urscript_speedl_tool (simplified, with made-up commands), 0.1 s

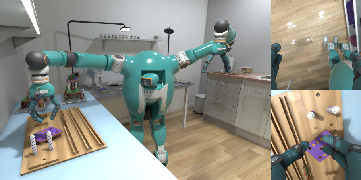R -369 273 610, 0 100 1, -93 1 -37, 24, tips 0 -21 146, 12 21 147, -12 20 146. L 459 115 906, 0 100 0, -99 0 -15, 126, tips 0 75 145, 12 -74 147, -12 -74 147. Base. Camera 414, 0 25 97, 100 0 0

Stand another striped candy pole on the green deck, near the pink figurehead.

right: speedl(in_tool([0.142, -0.026, 0.040, -0.03, 0.01, -0.33]), a=5)
right: rq_move(205)
right: set_thumb([0.000, 0.000, 0.000])
right: set_index([0.000, 0.000, 0.000])
right: set_middle([0.000, 0.000, 0.000])
left: speedl(in_tool([0.000, 0.000, 0.000, 0.00, 0.00, 0.00]), a=5)
left: rq_move(0)
left: set_thumb([0.000, 0.000, 0.000])
left: set_index([0.000, 0.000, 0.000])
left: set_middle([0.000, 0.000, 0.000])
set_base([0.000, 0.000, 0.00])
